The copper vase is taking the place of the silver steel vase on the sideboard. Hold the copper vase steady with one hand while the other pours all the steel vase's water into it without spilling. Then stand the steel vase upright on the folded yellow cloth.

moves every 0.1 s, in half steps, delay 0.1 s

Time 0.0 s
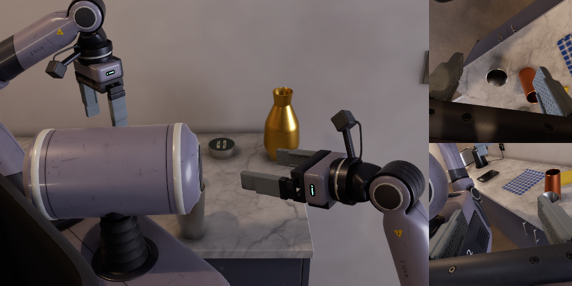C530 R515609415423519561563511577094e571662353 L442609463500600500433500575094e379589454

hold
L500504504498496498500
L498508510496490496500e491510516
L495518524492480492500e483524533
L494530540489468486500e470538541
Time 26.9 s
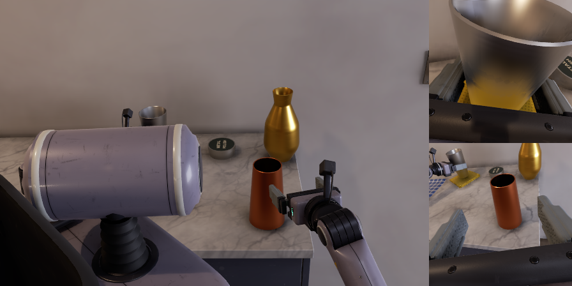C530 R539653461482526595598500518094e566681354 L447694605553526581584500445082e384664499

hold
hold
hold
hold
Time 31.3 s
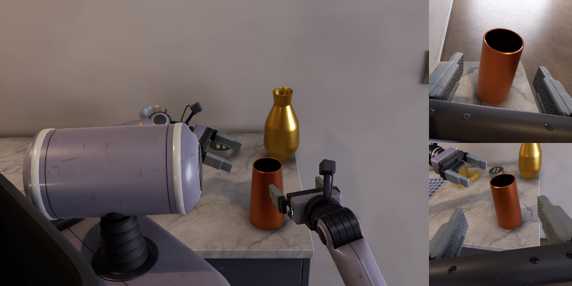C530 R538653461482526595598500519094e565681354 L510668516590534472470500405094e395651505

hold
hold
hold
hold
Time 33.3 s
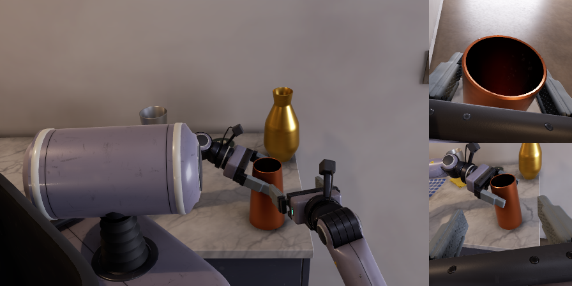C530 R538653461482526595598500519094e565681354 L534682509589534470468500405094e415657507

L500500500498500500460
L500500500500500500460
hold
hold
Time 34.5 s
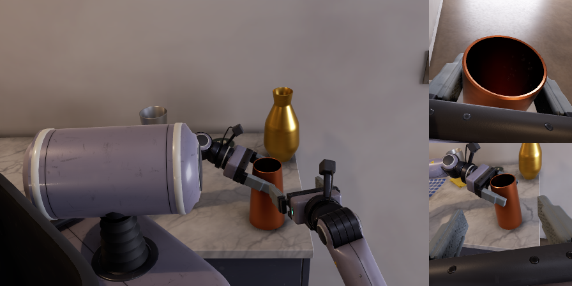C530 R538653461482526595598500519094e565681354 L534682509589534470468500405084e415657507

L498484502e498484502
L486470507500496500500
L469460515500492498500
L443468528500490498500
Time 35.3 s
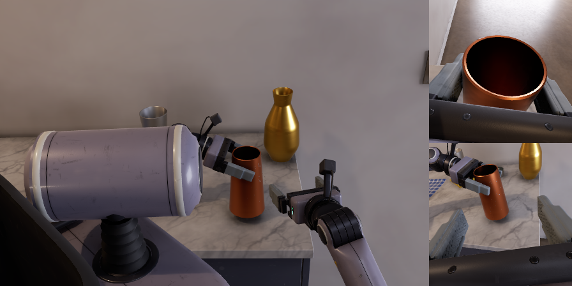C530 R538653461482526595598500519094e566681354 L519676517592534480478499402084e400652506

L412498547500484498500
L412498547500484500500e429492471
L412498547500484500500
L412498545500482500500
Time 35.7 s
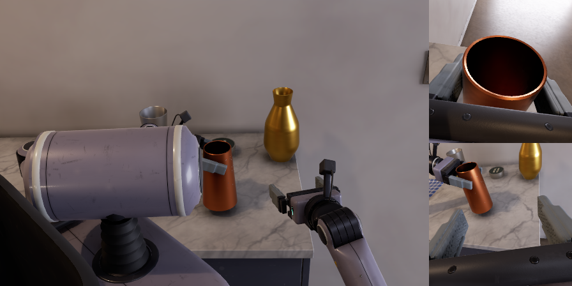C530 R538653462482526595598500519094e565681354 L500676527594534491491500400084e384652500

L412500545500482500500
L412496547500482500500
L412496547500484500500
L412496547500484500500
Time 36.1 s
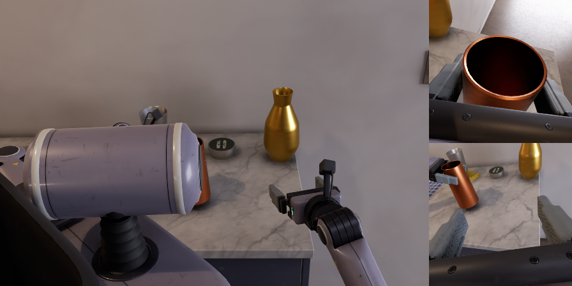C530 R538653461482526595598500519094e565681354 L481676536594534504504499400083e371651492

L414500545500484498500
L418506543500484498500
L431516537500486500500
L457524522500490500500
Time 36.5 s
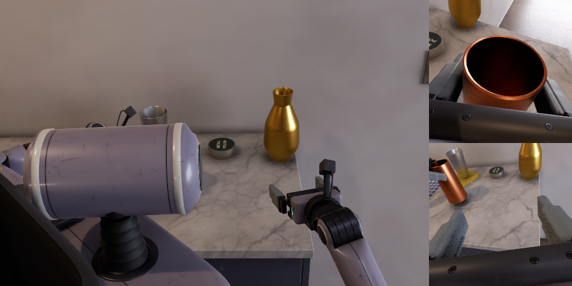C530 R538653461482526595598500519094e565681354 L463676545593534515516499401083e363649485

L482528509
L496520502
L500512500
hold
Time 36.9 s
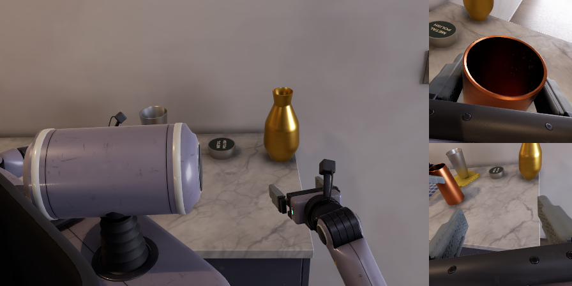C530 R538653461482526595598500519094e565681354 L457681548592533519520499402083e361650483

hold
L498506500
hold
L498508500500500500511
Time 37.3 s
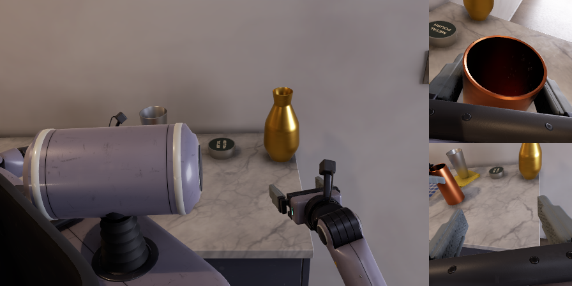C530 R538653461482526595598500519094e565681354 L457681548592534519520500402083e361649484

hold
hold
hold
hold
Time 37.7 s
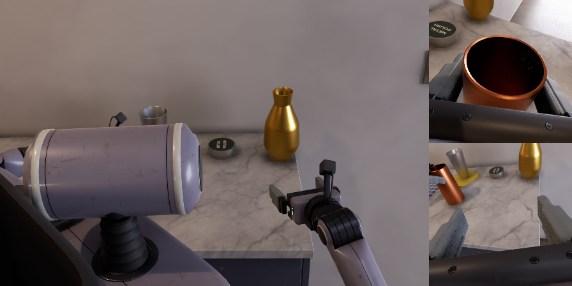C530 R538653461482526595598500519094e565681354 L457682548592534519520500402094e361650484

hold
hold
L490494498
L478486495
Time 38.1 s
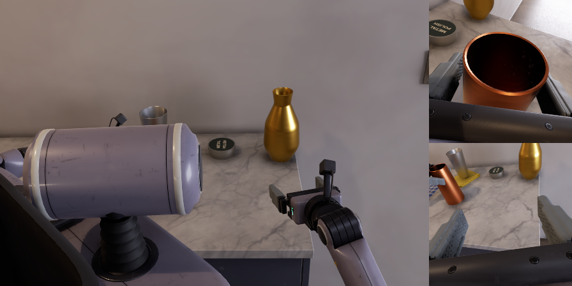C530 R538653461482526595598500519094e565681354 L457682548592534519520500402094e361650484

L458480490e473502473
L439474486500500500500
L421462485
L417452483
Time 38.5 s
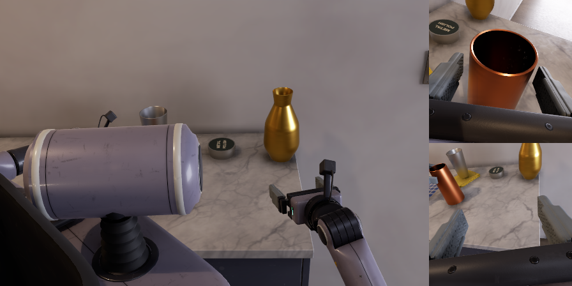C530 R538653461482526595598500519094e565681354 L447677546592534519521500402094e355649475

L427448485
L442448488
L464460495
L478474497
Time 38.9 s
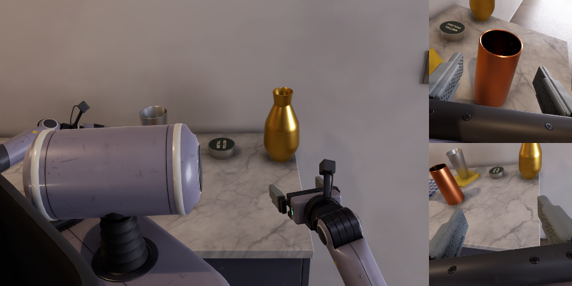C530 R538653461482526595598500519094e565681354 L433668543592534519521500402094e350648468

hold
L498496500
hold
hold
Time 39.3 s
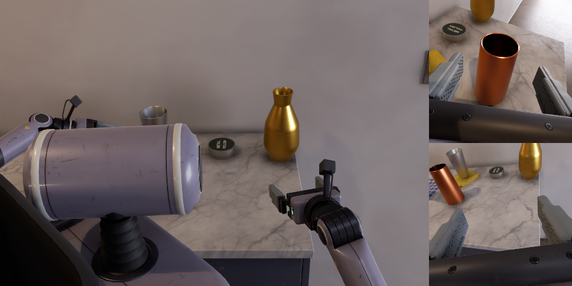C530 R538653461482526595598500519094e565681354 L431664543592534519520500402094e350647467

hold
hold
hold
hold
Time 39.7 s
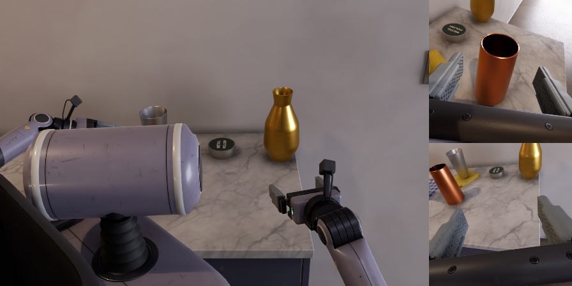C530 R538653461482526595598500519094e565681354 L431664543592534519520500402094e350647467

hold
hold
hold
hold
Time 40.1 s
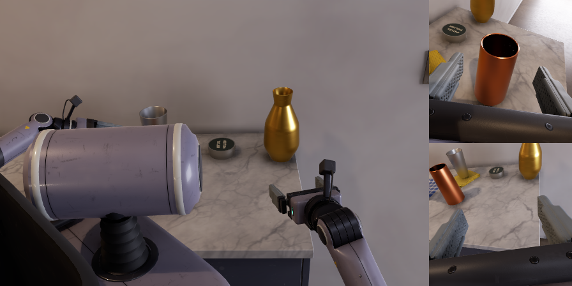C530 R538653461482526595598500519094e565681354 L431664543592534519520500402094e350647467

hold
hold
hold
hold
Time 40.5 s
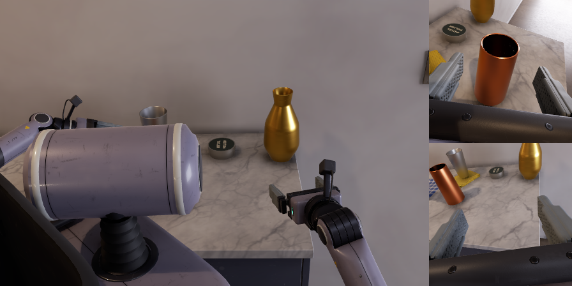C530 R538653461482526595598500519094e565681354 L431664543592534519520500402094e350647467

hold
hold
hold
hold
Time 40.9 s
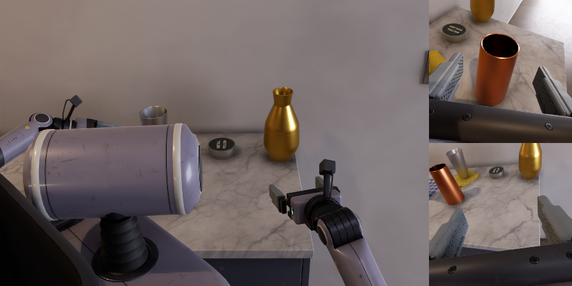C530 R538653461482526595598500519094e565681354 L431664543592534519520500402094e350647467

done
